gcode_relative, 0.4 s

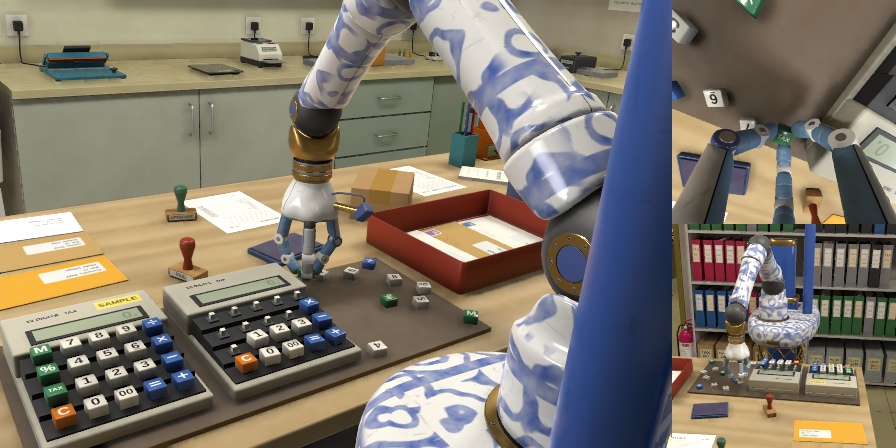R 591 -8 46, 1 1 -100, -4 100 1, 20, tips 0 -16 146, 16 9 146, -16 9 146. Base. Camera -241 437 487, 80 -48 -36, -49 -87 6

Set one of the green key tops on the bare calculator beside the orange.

G91 G1 X-28.9 Y31.4 Z36.7 A-0.1 B0.4 C-30.8 S4.8
M100 (thumb) 0.0 1.1 -0.9
M100 (index) -2.3 -1.1 -1.2
M100 (middle) 3.3 -1.6 -2.2
